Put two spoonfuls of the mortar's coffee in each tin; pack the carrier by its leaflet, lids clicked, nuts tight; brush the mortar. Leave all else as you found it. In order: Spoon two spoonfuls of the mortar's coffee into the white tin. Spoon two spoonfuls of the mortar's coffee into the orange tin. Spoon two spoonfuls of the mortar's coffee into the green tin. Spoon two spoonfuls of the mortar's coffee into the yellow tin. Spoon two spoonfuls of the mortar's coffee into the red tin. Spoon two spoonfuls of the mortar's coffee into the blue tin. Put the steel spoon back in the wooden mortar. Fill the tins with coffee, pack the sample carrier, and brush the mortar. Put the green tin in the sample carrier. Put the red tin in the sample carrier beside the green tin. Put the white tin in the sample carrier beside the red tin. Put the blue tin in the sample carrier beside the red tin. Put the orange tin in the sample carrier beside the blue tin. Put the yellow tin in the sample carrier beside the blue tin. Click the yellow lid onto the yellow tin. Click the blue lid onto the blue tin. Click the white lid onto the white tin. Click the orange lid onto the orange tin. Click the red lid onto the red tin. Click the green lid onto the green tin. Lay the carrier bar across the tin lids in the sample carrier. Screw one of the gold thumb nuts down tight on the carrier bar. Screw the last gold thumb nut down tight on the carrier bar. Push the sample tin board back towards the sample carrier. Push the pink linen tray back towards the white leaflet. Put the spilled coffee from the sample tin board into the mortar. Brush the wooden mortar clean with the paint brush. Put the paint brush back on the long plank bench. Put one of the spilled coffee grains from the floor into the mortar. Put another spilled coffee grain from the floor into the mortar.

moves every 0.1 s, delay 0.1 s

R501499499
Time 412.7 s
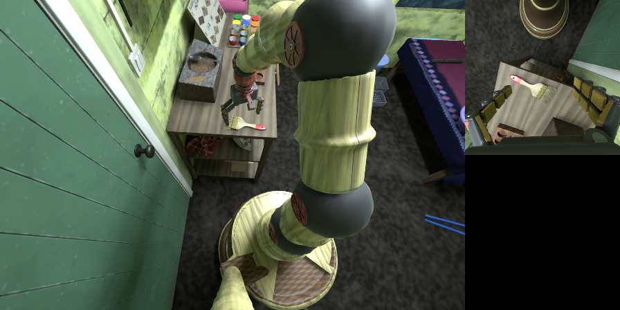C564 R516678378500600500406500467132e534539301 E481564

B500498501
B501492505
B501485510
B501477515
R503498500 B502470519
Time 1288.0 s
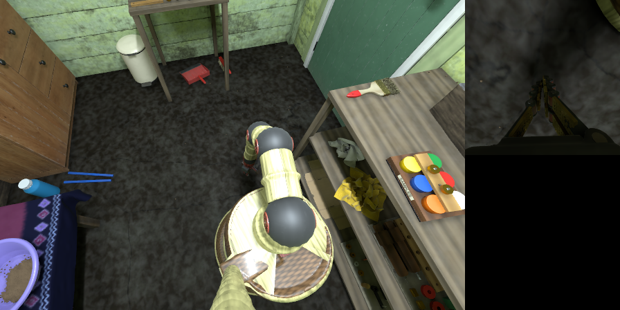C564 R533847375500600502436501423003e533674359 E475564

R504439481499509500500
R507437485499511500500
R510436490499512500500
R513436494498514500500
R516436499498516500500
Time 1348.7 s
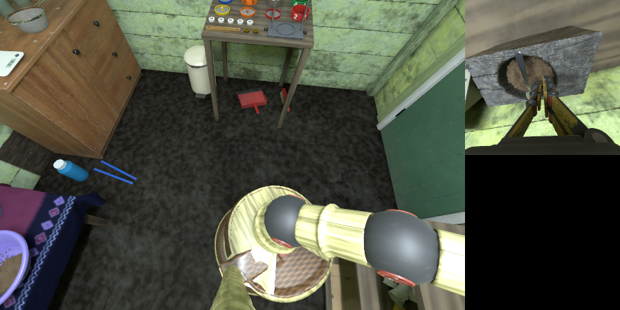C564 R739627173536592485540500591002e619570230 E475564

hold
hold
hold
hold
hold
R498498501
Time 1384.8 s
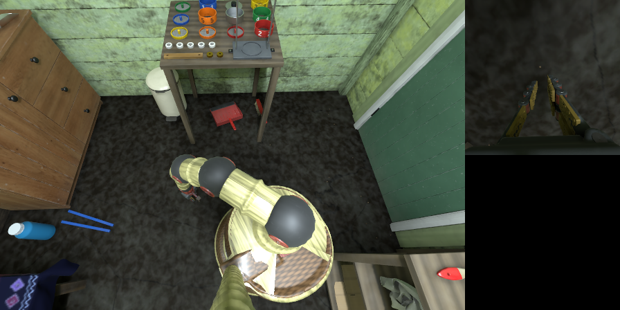C564 R439848333500600500442500418023e462677317 E475564

hold
hold
R500499499
R502505499
R506514498
R511528496
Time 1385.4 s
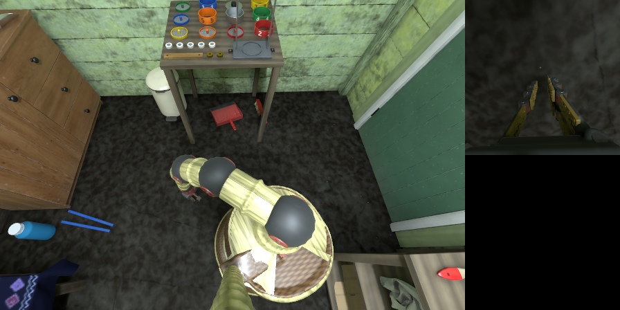C564 R439850333500600500442500418023e463681316 E475564

R513537496
R510532497
R504520499
R500512500
R501510500
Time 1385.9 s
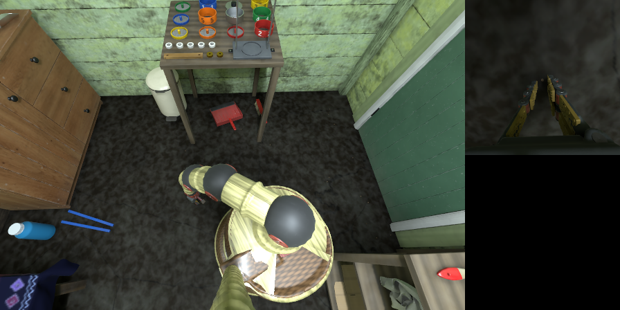C564 R444866331500600500443500418023e469697313 E475564

R501505500
R500501500
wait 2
R500501500500500500490
R500501500500500500490
R500501500500500500490
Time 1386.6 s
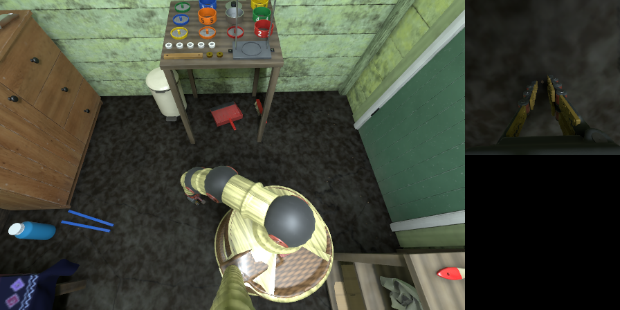C564 R443867332500600500443500418023e470699313 E475564

hold
hold
R501501500500500500487
hold
hold
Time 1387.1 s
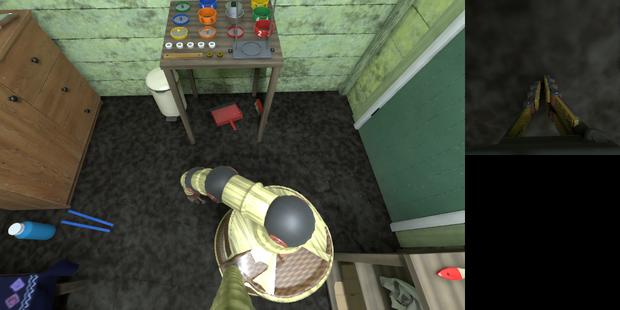C564 R443868332500600500443500418004e470699313 E475564

hold
hold
R500495500
R500488500
R501475503500501500500
R504461508501502501500
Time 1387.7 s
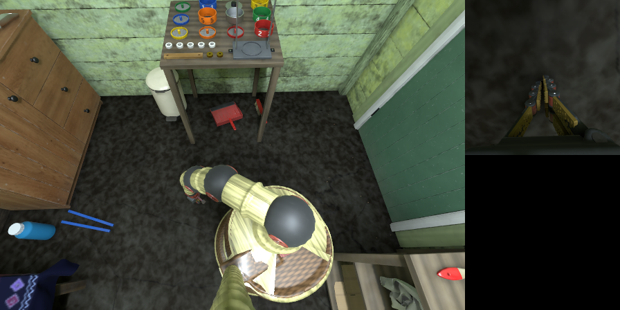C564 R444863332500600500442500418004e468693315 E475564

R512463521500506500500
R525479538499511499500
R535492550499514499500
R540497552500515500500
R542498550501515500500
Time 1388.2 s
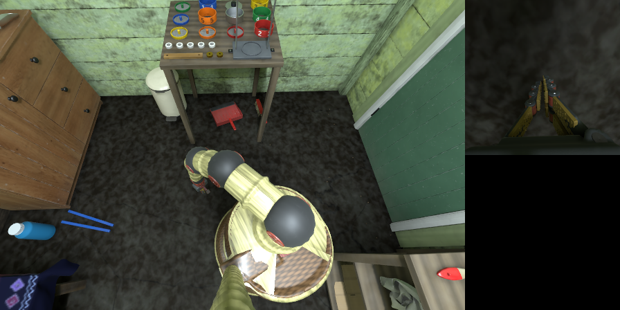C564 R456853349500600500429499429004e473682328 E475564

R545499547500515499500
R545499543500514499500
R543498538501513500500
R536498529501510500500
R524498519501506499500
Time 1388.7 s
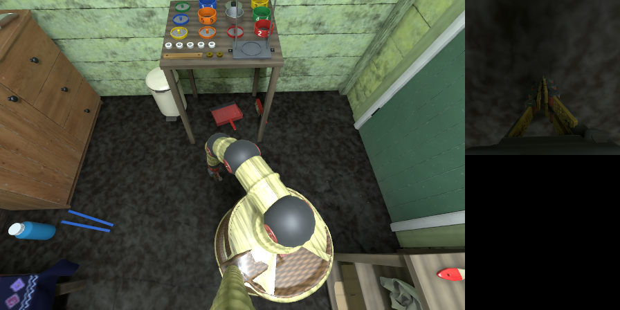C564 R480853373499600499413499451004e495684346 E475564

R513499510501503499500
R505498504
R501498501
hold
hold
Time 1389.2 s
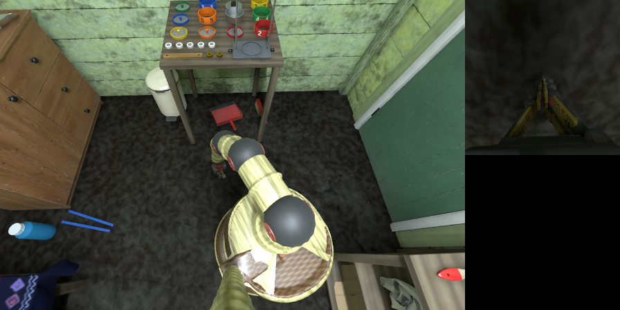C564 R484853375500600500411500454004e498684347 E475564

B501500500
B504502500
B508505500
B513509500
B518512500
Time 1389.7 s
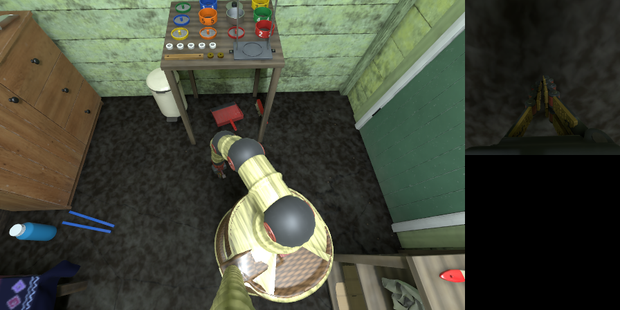C564 R483853376500600500411500454004e497684347 E475564

B523515500
B527518500
B531520500
B534522500
B537524500
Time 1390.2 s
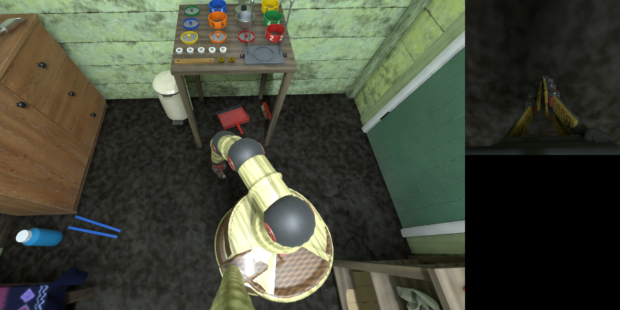C564 R483853376500600500411500454004e499684346 E475564

B540526500
B542527500
B543528500
B544528500
B544529500
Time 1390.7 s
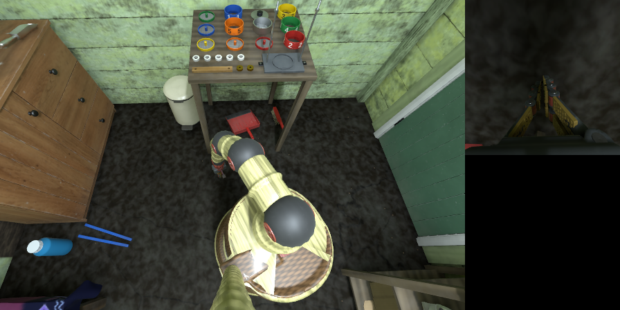C564 R483853375500600500411500454004e498684347 E475564

B544529500
B543528500
B541527500
B539526500
B537524500
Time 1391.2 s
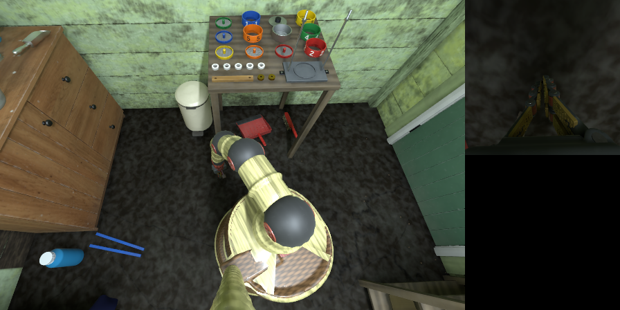C564 R484853375500600500411500454004e498684347 E475564

B535522500
B531520500
B527518500
B522515500
B518512500
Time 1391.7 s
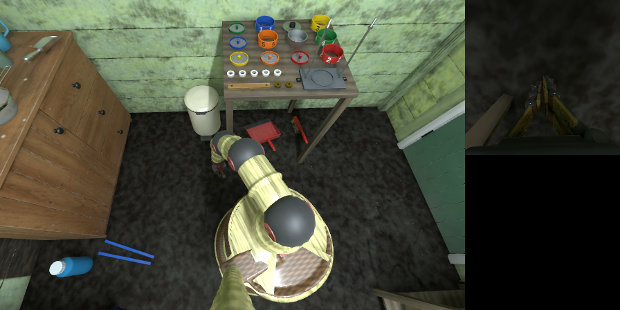C564 R484853375500600500411500454004e499684346 E475564

B514508500
B509505500
hold
hold
hold
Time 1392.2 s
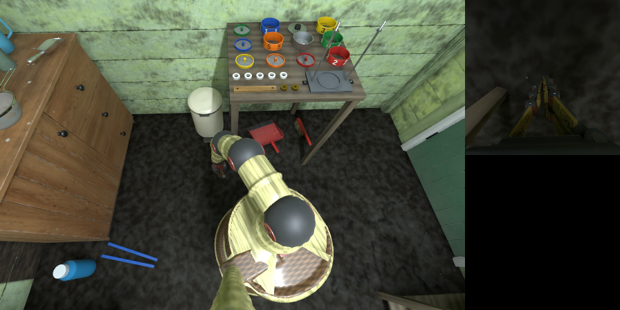C564 R484853375500600500411500454004e498684347 E475564

hold
hold
R502503499
R504509498
R507519496
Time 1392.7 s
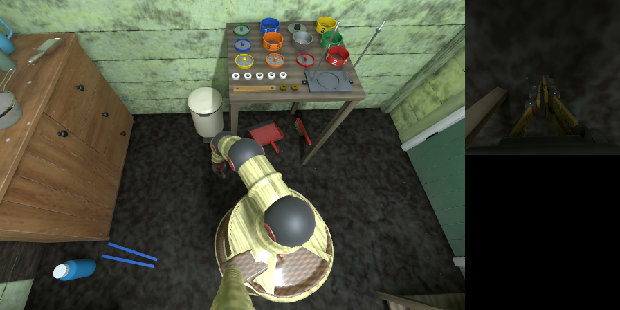C564 R484856375500600500411500453004e498686346 E475564

R508525497
R507523496
R504516499
R501511500
R500509499
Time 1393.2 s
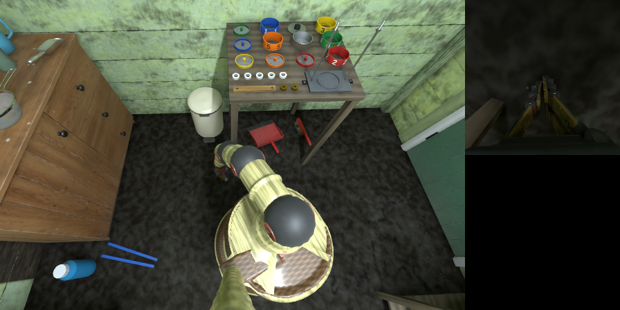C564 R487867374500600500411500454004e502699342 E475564

R500504499
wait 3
R501500499500500500540
R501500499500500500540
R501500499500500500540
R501500499500500500540
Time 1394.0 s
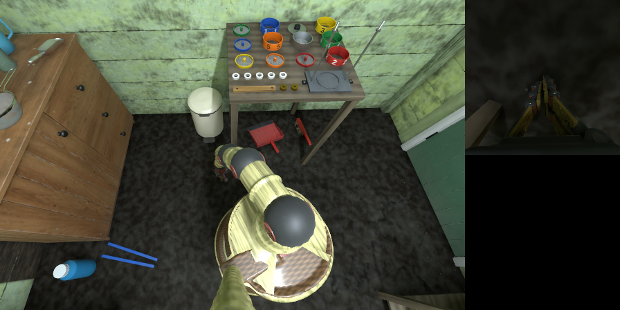C564 R487868374500600500411500454004e502701341 E475564

R501500499500500500540
R500500499500500500540
R500500498500500500540
R500500499500500500540
R501500499500500500531
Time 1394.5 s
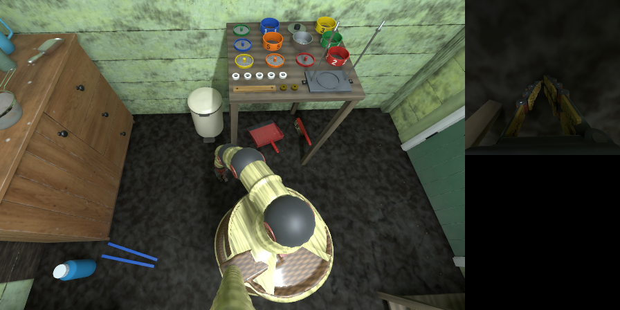C564 R487868374500600500411500453036e502700341 E475564

hold
hold
hold
hold
R500495499
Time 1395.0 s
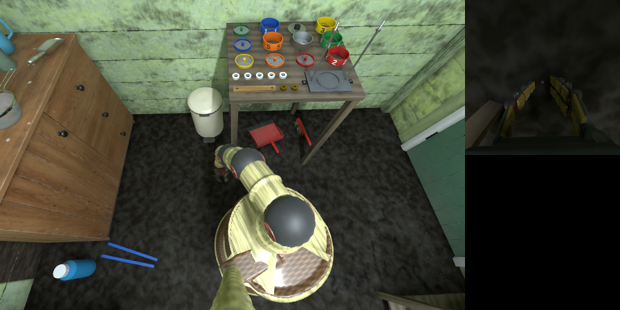C564 R487868374500600500412500453057e503701341 E475564

R500490500
R506490505500494500500
R513496511500488501500
R512503507500490501500
R505507503500496500500
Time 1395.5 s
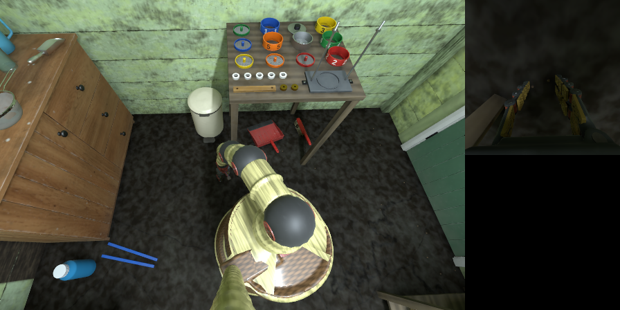C564 R491866376499600500417499444060e504698343 E475564

R500505501
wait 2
R500501500500500500490
R500501500500500500490
R500501500501500501490
hold
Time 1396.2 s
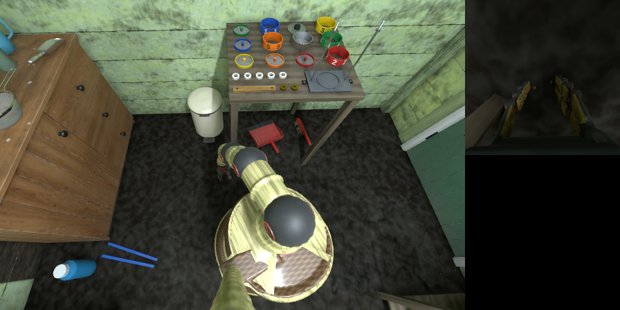C564 R491868377500600500418500443061e505700343 E475564

R500501500500500500500
hold
R499502499500500501460
R500502499500500500490
R500502499500500500460
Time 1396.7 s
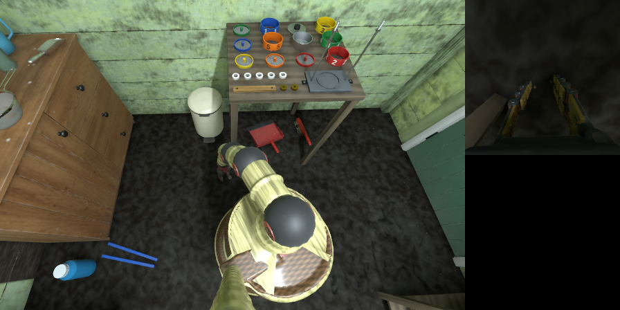C564 R491867377500600500418500443051e505700343 E475564

R500502499500500501490
R500502499500500500490
R499502499500500500490
R500502498500500501464
R500502499
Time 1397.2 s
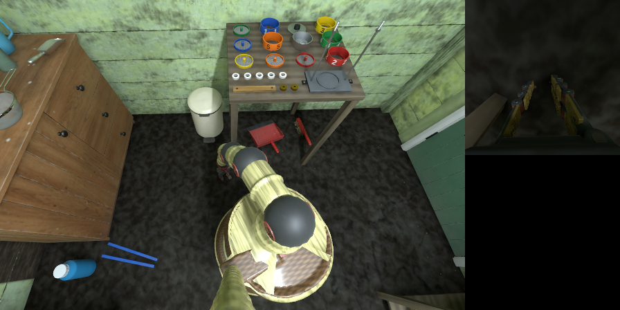C564 R491867377500600500418500443042e505700343 E475564

hold
hold
hold
hold
hold
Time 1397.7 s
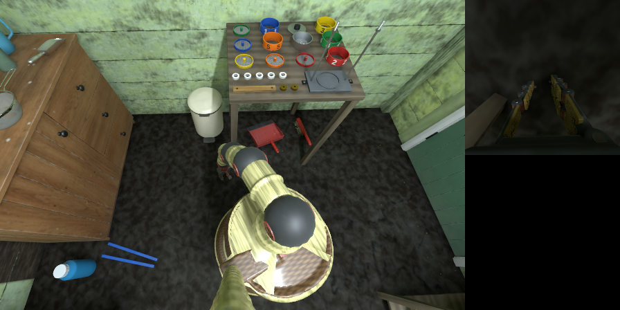C564 R491867377500600500418500443040e505700343 E475564

hold
R499502497
hold
hold
hold
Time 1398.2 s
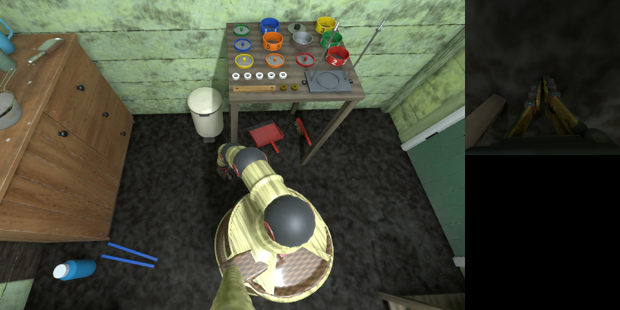C564 R491868377500600500418500443003e506701343 E475564

R500497500
R500491501500501500500
R501480499500502500500
R503467494500503500500
R508463485500504500500
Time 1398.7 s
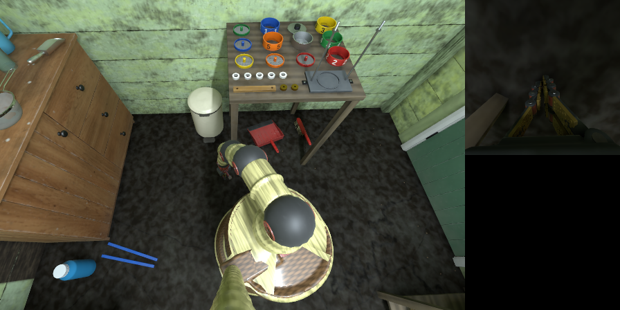C564 R491864376500600500417500444003e505696345 E475564

R514474472500505500500
R517488465499506500500
R513496472499506500500
R507498485500505500500
R503499494
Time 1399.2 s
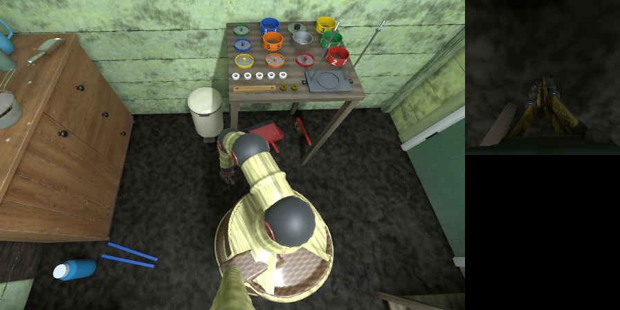C564 R497853363500600500412500452003e503681348 E475564

hold
hold
R501498499
B500499499
B495494495
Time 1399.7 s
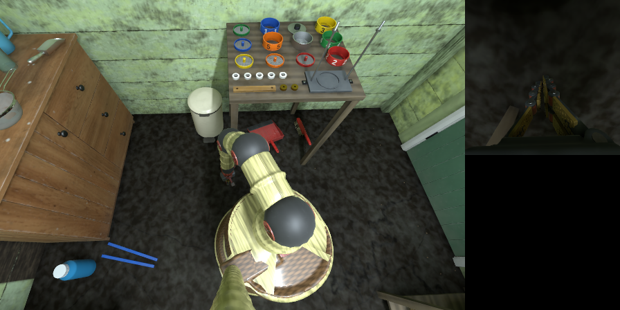C564 R498853362500600500411500454003e504680348 E475564

B487486487
B478477478
B470468470
B464462464
B460458459
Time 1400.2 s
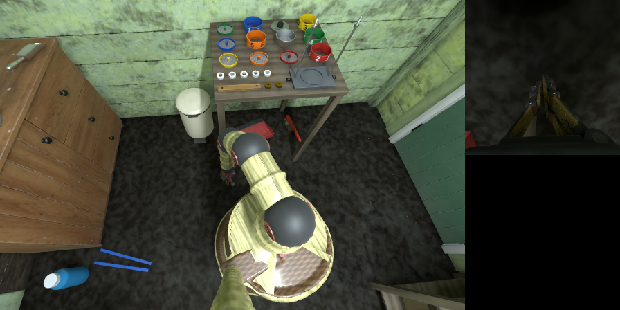C564 R499853362500600500411500454003e509680348 E475564

B457456457
B457455457
B459457459
B463461463
B469467469
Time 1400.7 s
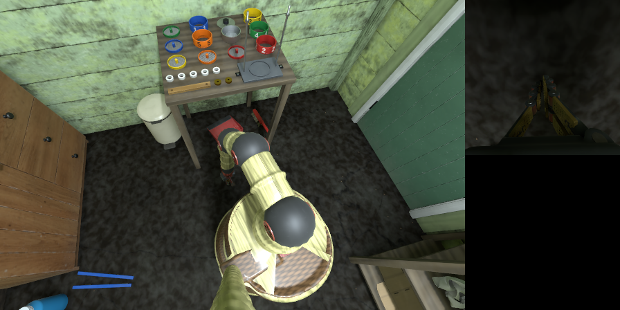C564 R497854362500600500411500454003e507681348 E475564

B476474476
B485483485
B494493493
B500498494
B505498488
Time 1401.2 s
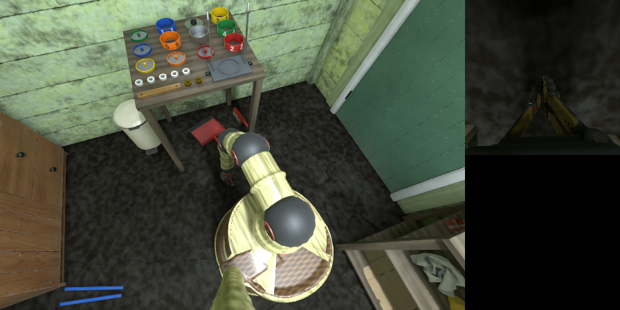C564 R497854362499600500411499454003e502681348 E475564

B508495480
B511492471
B514490462
B517488454
B520486447
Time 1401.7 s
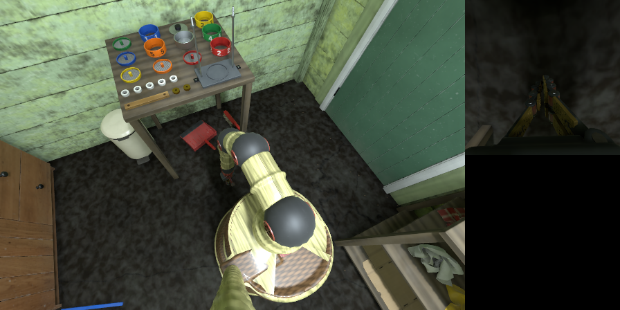C564 R498853362500600500411500454003e503680349 E475564

B522484441
B524482435
B525481430
B526480425
B528478422
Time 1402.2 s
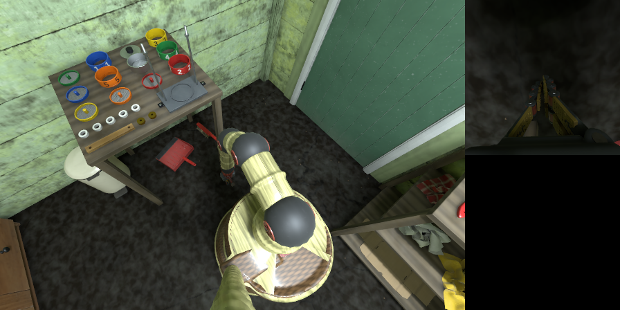C564 R498854362500600500411500454003e507680351 E475564

B529477420
B529477419
B529477418
R500498499500500500500 B528477419
B528478421
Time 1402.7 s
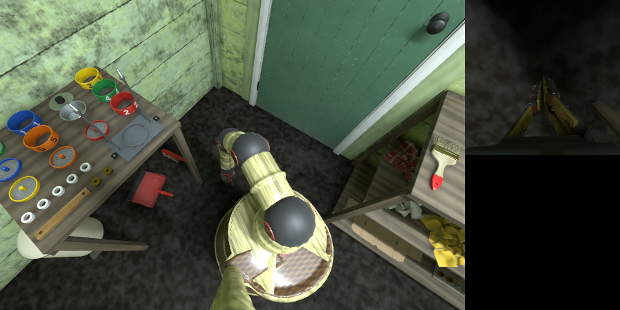C564 R498853362500600500411500454003e504680348 E475564

B527479423
R500499500 B526480427
B524481432
B523482437
B521484443
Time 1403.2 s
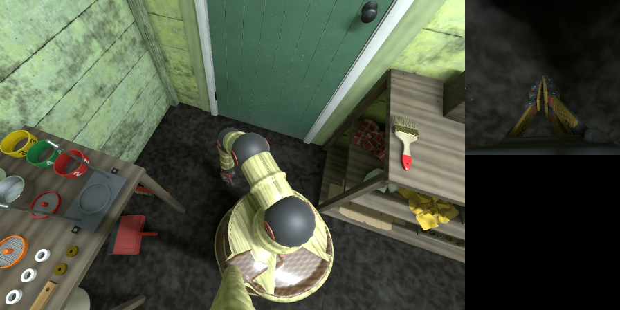C565 R498854362500600500411500454003e503680348 E475564

B518487449
B515489457
B513490465
B510493473
B506495482
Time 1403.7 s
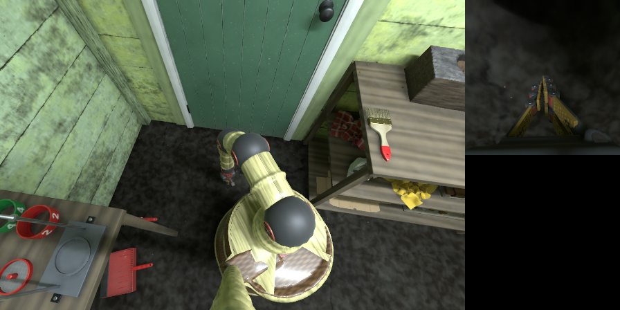C564 R498854362500600500411500454003e504680349 E475564

B503498491
hold
hold
hold
hold
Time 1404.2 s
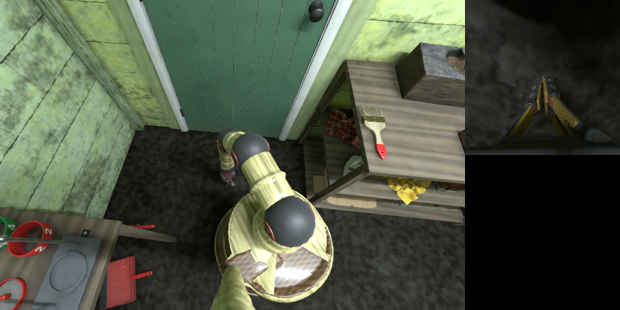C564 R498854362500600500411500454003e503680349 E475564

hold
R500497500
R500491500
R500482500
R500466500
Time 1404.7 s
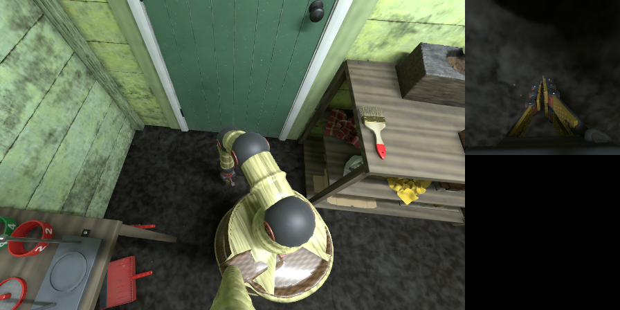C564 R498850362500600500411500454003e503677350 E475564

R501453499
R500443501
R501439499499501500500
R504436502499502500500
R510435503499503500500
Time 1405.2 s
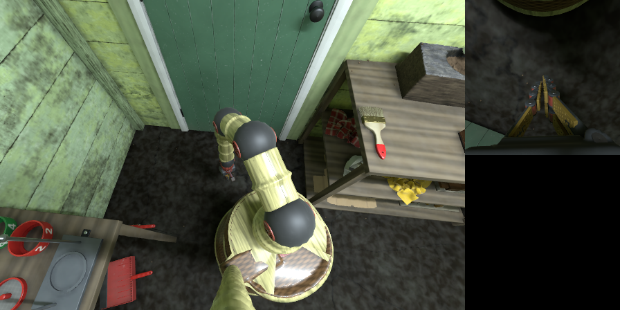C564 R499820362500600501411500455003e502646353 E475564

R515437506499505500500
R520439507499506500500
R524440508499507500500
R527440508499508500500
R531441509499509500500e532447493
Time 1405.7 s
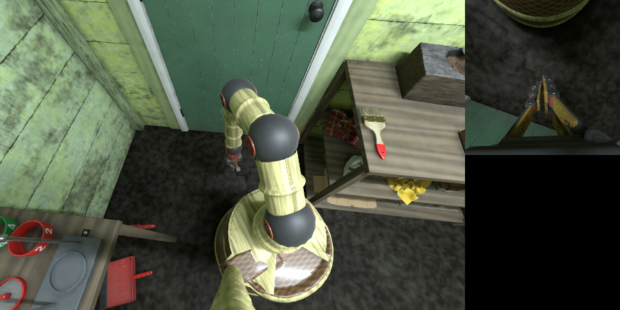C564 R508790366500600501407500464003e510620353 E475564

R533442509499509500500
R535443508499510500500
R537444507499511500500
R538445506499511499500
R539445505499511499500
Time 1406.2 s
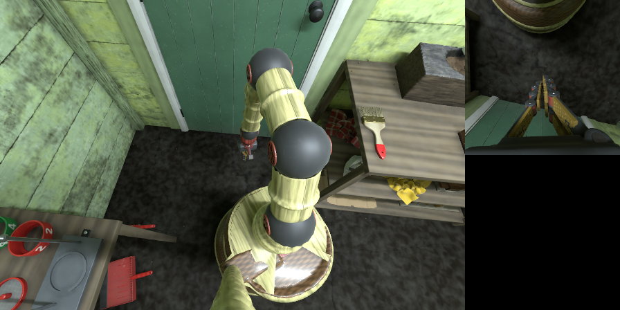C564 R528757370499600501401499484003e531586345 E475564

R541446504499511499500
R541446503499511500500
R542447501499511499500
R543447500499511499500
R543447497499511499500
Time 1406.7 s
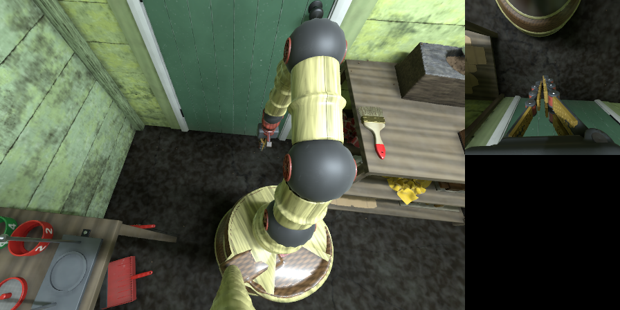C564 R547731372499600501400499502003e544567333 E475564

R543448495499512499500
R543448494499512499500
R543448493499512499500
R543449491499511499500
R544449489499511499500
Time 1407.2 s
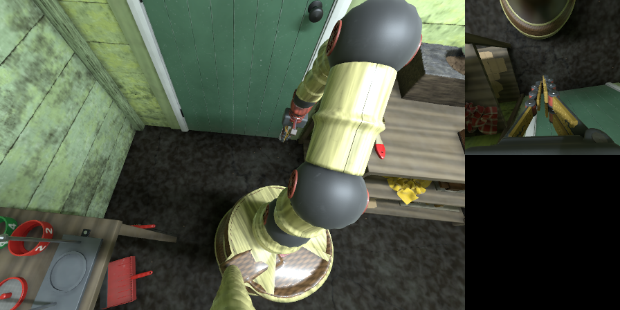C564 R573701368499600501403499525003e555546309 E475564

R545450492499512499500
R546451497499512499500
R548453505499510499500
R550456511499509500500
R551458515499509500500
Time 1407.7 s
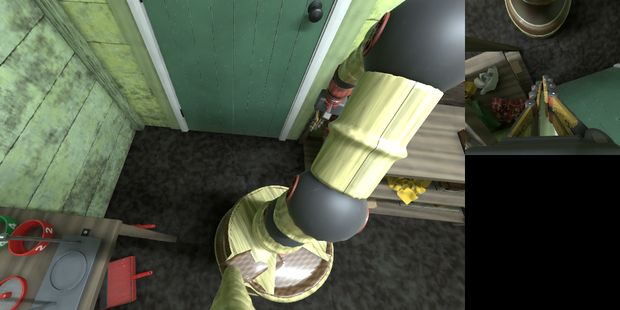C564 R598676369499600501410499544003e559539298 E475564

R550458517499509499500
R550458518499508499500
R551460519500507499500
R553462520500507499500
R554464520500506499500
